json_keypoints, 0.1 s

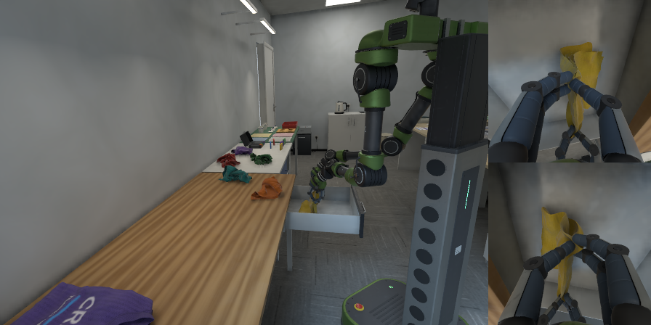R 594 26 752, 7 12 -99, -54 -83 -14, 0, tips 0 0 144, 12 12 143, -12 9 148. L 478 136 753, 17 2 -99, 81 56 15, 0, tips 0 8 145, 12 -4 146, -12 -4 146. Base. Camera -610 1168 1411, 85 -45 -27, -49 -87 -6
{"right": {"points": [586.1, 12.1, 871.2, 599.3, 34.8, 753.7, 588.5, 18.2, 750.9], "thumb": [0.0, -0.1, 143.5], "index": [11.5, 12.3, 143.1], "middle": [-11.5, 8.7, 147.6]}, "left": {"points": [458.1, 133.6, 871.1, 486.1, 141.9, 754.3, 469.8, 130.7, 751.3], "thumb": [0.0, 8.0, 144.6], "index": [11.5, -3.8, 145.6], "middle": [-11.5, -4.0, 146.2]}, "base": [0.0, 0.0, 0.000]}

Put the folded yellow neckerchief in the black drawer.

{"right": {"points": [568.8, -7.3, 849.0, 584.0, 17.4, 732.2, 573.2, 0.9, 729.0], "thumb": [0.0, 18.8, 131.6], "index": [11.5, 7.5, 141.6], "middle": [-11.5, -13.8, 136.6]}, "left": {"points": [438.8, 114.1, 849.0, 469.8, 124.5, 733.1, 453.6, 113.3, 729.5], "thumb": [0.0, -14.1, 131.8], "index": [11.5, 12.0, 137.4], "middle": [-11.5, 13.5, 136.9]}, "base": [0.0, -0.1, 0.000]}
